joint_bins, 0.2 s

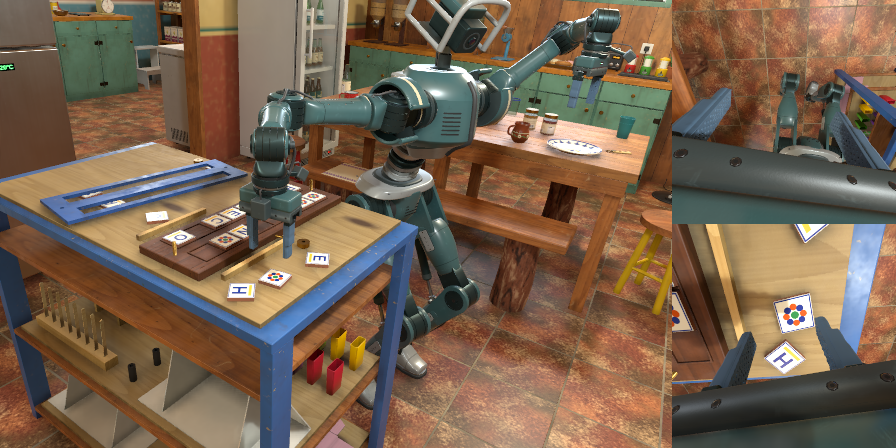R joints 77 106 -77 68 -86 92 28, 209 -731 85, 0 1 -100, 92 40 1, 66. L joints 153 49 -119 107 -47 100 -128, 349 228 310, 0 0 -100, 0 -100 0, 110. Torso joints 337. Base. Camera 911 -1235 557, -65 63 -43, 67 74 7

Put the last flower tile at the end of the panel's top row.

125 123 118 127 131 116 130 153 128 128 128 128 128 128 128 255 128 128 128 128
